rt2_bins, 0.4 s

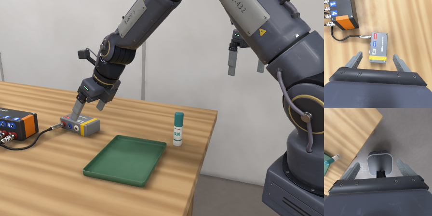R 446 4 994, 0 0 -100, 0 -100 0, 110. L 597 461 872, 45 26 -86, 50 -87 0, 92. Camera -201 662 1182, 82 -46 -34, -48 -88 4

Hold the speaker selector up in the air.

0 128 128 128 128 128 128 0 138 134 110 128 128 129 42
